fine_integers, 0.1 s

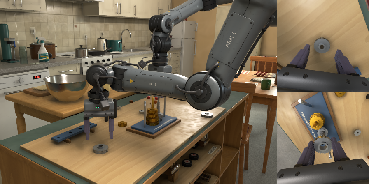R 466 -24 154, 0 0 -100, 97 -26 0, 44. L 502 309 71, 0 0 -100, 72 70 0, 68. Base. Camera -54 890 425, 55 -80 -25, -82 -57 1
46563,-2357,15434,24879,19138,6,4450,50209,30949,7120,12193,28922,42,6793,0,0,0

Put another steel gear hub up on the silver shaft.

46685,-2088,12334,24885,19137,57,3270,50167,30859,6720,12193,28919,32,6793,13,0,0
